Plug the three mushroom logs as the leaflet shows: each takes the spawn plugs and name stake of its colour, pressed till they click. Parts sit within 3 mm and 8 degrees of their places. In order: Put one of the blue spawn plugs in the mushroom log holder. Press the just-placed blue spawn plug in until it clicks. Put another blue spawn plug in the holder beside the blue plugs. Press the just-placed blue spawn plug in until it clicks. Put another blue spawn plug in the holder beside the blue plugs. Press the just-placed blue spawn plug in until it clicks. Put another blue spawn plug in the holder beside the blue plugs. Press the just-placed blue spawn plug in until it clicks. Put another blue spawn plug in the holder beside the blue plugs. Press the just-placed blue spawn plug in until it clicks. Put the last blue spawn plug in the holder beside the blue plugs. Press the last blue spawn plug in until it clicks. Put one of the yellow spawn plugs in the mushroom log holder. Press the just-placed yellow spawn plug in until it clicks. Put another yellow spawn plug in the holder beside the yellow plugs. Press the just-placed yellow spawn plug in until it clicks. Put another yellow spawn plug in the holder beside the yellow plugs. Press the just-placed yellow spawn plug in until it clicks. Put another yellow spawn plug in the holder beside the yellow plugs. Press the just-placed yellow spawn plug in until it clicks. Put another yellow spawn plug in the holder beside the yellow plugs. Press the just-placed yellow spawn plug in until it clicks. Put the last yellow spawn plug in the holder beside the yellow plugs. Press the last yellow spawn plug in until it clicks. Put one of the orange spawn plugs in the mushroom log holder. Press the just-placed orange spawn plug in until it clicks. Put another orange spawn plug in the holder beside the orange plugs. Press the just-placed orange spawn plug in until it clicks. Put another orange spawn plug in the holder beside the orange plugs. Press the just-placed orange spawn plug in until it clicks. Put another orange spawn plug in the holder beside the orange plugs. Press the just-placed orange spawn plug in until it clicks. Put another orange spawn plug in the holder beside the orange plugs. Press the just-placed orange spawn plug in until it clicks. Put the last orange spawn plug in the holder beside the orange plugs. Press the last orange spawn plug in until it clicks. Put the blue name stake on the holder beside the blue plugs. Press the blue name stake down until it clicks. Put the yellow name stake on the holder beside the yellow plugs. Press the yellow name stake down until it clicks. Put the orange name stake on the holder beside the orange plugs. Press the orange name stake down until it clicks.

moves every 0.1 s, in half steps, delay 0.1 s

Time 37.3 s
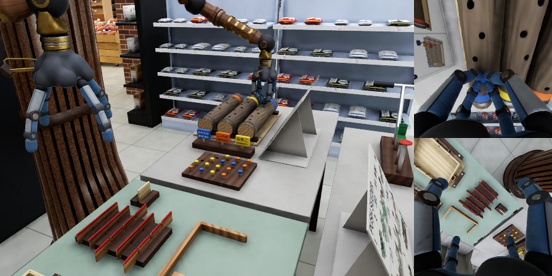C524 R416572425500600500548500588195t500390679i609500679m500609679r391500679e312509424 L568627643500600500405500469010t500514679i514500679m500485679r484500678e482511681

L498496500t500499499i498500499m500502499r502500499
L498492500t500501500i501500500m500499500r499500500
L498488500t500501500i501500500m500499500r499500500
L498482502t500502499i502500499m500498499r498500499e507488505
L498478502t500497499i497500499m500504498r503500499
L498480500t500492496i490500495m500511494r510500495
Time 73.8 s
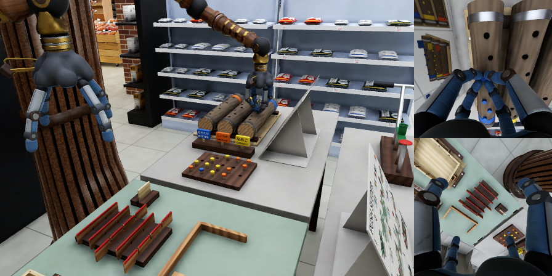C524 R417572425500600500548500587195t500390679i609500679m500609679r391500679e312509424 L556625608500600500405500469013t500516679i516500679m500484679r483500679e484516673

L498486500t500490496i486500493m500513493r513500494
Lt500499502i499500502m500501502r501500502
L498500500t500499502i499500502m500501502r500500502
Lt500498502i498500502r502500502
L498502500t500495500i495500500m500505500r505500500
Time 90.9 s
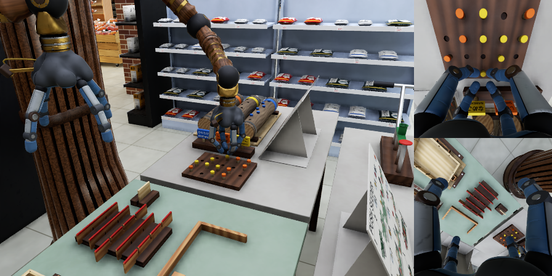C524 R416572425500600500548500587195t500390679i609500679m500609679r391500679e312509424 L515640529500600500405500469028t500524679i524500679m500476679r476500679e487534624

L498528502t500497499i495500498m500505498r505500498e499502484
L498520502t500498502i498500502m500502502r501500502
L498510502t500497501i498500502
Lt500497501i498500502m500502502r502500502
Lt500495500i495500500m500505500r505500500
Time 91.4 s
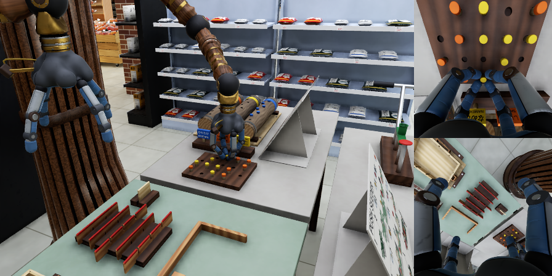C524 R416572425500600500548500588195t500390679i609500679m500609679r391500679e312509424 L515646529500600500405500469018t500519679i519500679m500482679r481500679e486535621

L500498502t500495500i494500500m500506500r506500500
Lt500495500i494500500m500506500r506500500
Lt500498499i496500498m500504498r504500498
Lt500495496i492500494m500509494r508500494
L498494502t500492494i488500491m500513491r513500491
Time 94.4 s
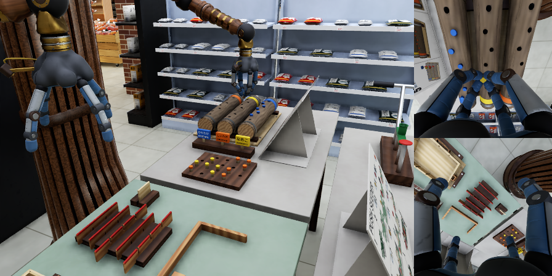C524 R417572425500600500548500587195t500390679i609500679m500609679r391500679e312509424 L543614637500600500405500469010t500515679i515500679m500486679r485500679e467506699

L523522598e486494514
L522520588e491496509
L518518574e495498505
L513514559e498500500
L508512537e500502498
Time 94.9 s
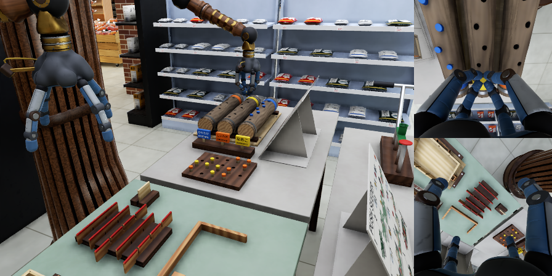C524 R417572425500600500548500588195t500390679i609500679m500609679r391500679e312509424 L549620659500600500405499469010t500515679i515500679m500486679r485500679e464505701

L503510518
L499506506
hold
hold
hold
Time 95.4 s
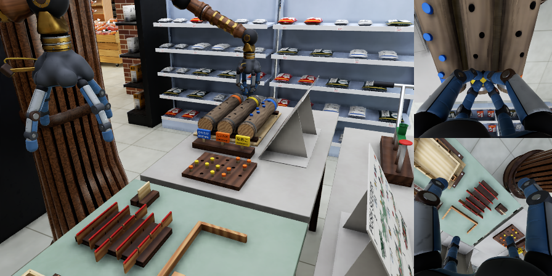C524 R417572425500600500548500588195t500390679i609500679m500609679r391500679e312509424 L550622664500600500405500469010t500515679i515500679m500486679r485500679e464505701

hold
hold
L498498498
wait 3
L498506500
L498514500
L498518500
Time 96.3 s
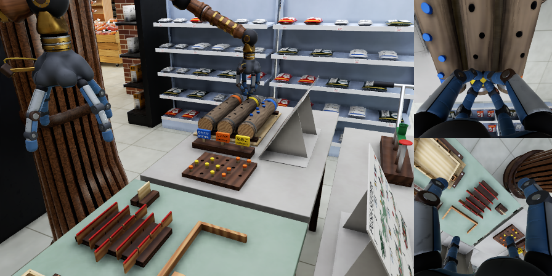C524 R417572425500600500548500587195t500390679i609500679m500609679r391500679e312509424 L550624664500600500405500469010t500515679i515500679m500486679r485500679e464506700

L498516500t500491495i489500494
L498512500
L498510500
hold
hold
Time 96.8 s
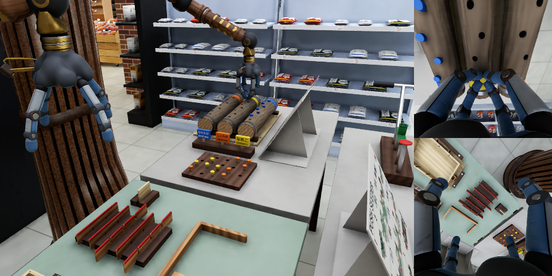C524 R416572425500600500548500587195t500390679i609500679m500609679r391500679e312509424 L550627664500600500405500469010t500515679i515500679m500486679r485500679e464508699

hold
Lt500494497i492500496m500509496r509500496
L498496498t500498499i497500499m500503499r503500499
L498492498t500501500i501500500m500499500r499500500
L498488500t500501500i501500500
L498480500t500502499i502500499m500499499r499500499
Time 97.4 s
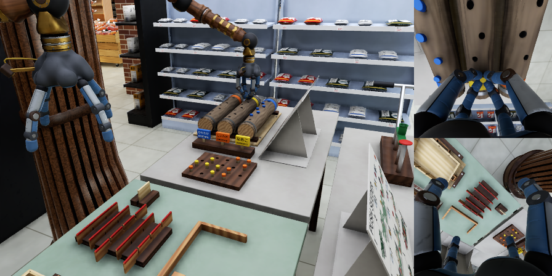C524 R417572425500600500548500588195t500390679i609500679m500609679r391500679e312509424 L550627664500600500405500469012t500516679i516500679m500484680r484500679e464508699

L498476500t500498499i496500498m500504498r504500498
L496480501t500493497i490500495m500511495r510500495
L496488501t500489495i484500492m500517491r516500492
L498494500t500500501i501500501m500499501r499500501
Lt500499502i500499502m500501502r500499502e506494499
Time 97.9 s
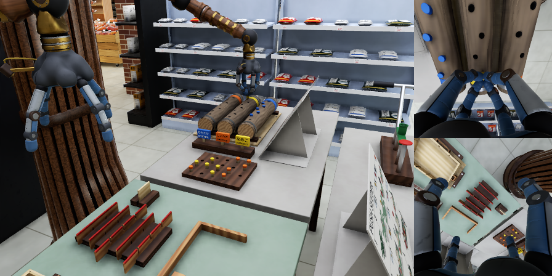C524 R416572425500600500548500587195t500390679i609500679m500609679r391500679e312509424 L550622664500600500405500469003t500512677i511501676m500490677r489501676e463506701

L498502500i499499502r501499502
Lt500496501m500504501r503500501
L498502498t500494500i495500500m500506500r505500500
L498502498t500493499i494500500m500506499r507500499
L498508500t500495498i495500499m500505498r505500498
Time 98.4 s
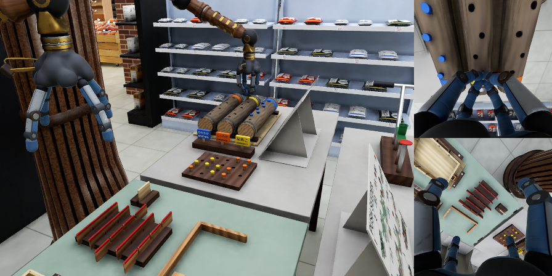C524 R417572425500600500548500587195t500390679i609500679m500609679r391500679e312509424 L550623664500600500405500469003t500512681i512500680m500488681r488500681e464506700

L496512501t500492496i492500495m500511494r509500495
L496514501t500490495i489500493m500515494r512500493
L498516500i488500494r513500494
L498520498m500514493
L496524499t500490495i487500493m500514491r514500493
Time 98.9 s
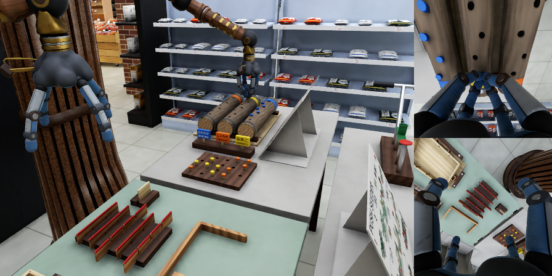C524 R416572425500600500548500587195t500390679i609500679m500609679r391500679e312509424 L550625664500600500405500469001t500510681i511500680m500490682r489500681e464507699

hold
L496516499t500489494i486500492m500515491r515500492
Lt500488493i485500491m500517490r516500491
Li484501491m500518489r517501490
L498512498t500487492i482501489m500520488r519501489
L498500498498500500500t500485491i480501488m500522486r521501487
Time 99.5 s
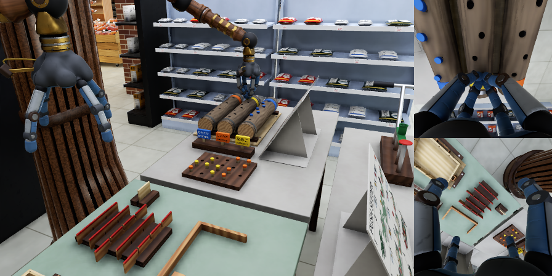C524 R416572425500600500548500588195t500390679i609500679m500609679r391500679e313509424 L550626665500600501405500469001t500510680i511499680m500489681r489499681e464508699

L497484496
L492464485t500492494i488501491m500514490r513501491e500480512
L485448470t500506498i503501497m500498496r498501496e501474516
L475454441t500516501i513501499m500488498r487501499e503484508
L464466413t500514500i513500500m500487499r487500499e508500497
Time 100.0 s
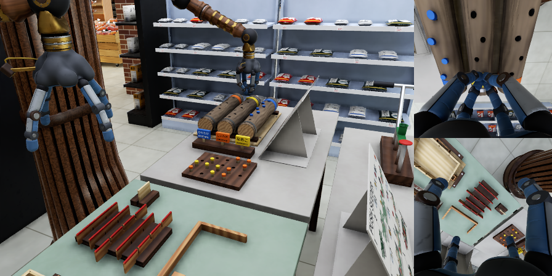C524 R417572425500600500548500587195t500390679i609500679m500609679r391500679e312509424 L548619660500600500405500469004t500512679i512500678m500488679r488500678e463504702

L460480399t500509500r489500501e512508486
L461490397e515516479
L461496397e518520473
L459498397e519526469
L459498397e523526464
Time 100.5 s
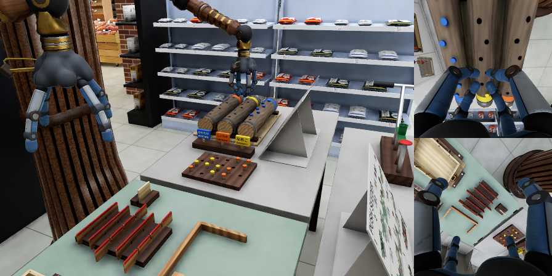C524 R417572425500600500548500587195t500390679i609500679m500609679r391500679e312509424 L540615635500600500405500469028t500524679i524500679m500476679r476500679e466507699

L460500399e524528462
L457502397e525530456
L459504397e527530451
L459506397e528532445
L460508399e527534441
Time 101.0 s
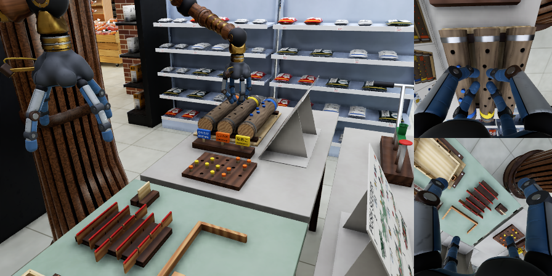C524 R416572425500600500548500587195t500390679i609500679m500609679r391500679e312509424 L529615606500600500405500469028t500524679i524500679m500476679r476500679e472514688

L460508399e525534437
L460508399e524534433
L460512401e523534430
L460514399e521536426
L460516401e518534420
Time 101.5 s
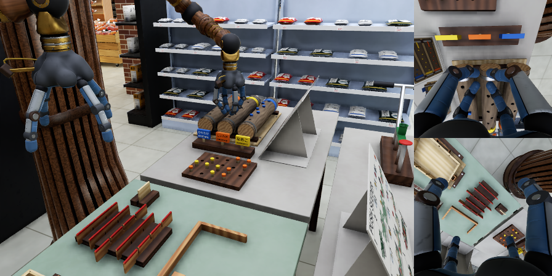C524 R416572425500600500548500588195t500390679i609500679m500609679r391500679e312509424 L518619575500600500405500469028t500524679i524500679m500476679r476500679e480525667

L460518401e516532419
L462522401e511532415
L460524401e508530412
L462526403e504528412
L463528405e502526411
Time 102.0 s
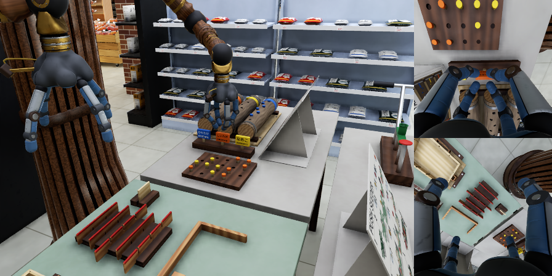C524 R416572425500600500548500587195t500390679i609500679m500609679r391500679e312509424 L509624550499600501405500469028t500524679i524500679m500476679r476500679e483532649

L464532411e498522413
L467536420e495518418
L474538437e491514433
L483538458e490512451
L493530481
